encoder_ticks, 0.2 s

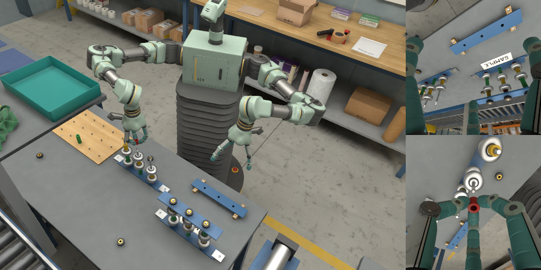R joints 109 38 -102 95 -110 107 44, 520 -209 218, 0 0 -100, -92 39 0, 12, tips 0 -14 146, 13 7 146, -12 7 146. L joints 91 43 -73 106 -125 117 91, 505 183 232, 13 -17 -98, 39 91 -11, 142, tips 0 82 147, 71 -41 147, -71 -41 147. Torso joints 350. Base. Camera 1323 220 1136, -70 -13 -70, -24 97 5
3284,2483,886,3130,797,3267,2547,12,0,-14,146,13,7,146,-12,7,146,3086,2542,1221,3254,620,3378,3087,142,0,82,147,71,-41,147,-71,-41,147,350,0,0,2048

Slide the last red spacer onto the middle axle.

3283,2484,887,3130,797,3267,2545,0,0,-8,143,3,1,140,-3,3,141,3086,2542,1221,3253,620,3378,3086,142,0,82,147,71,-41,147,-71,-41,147,350,0,0,2048
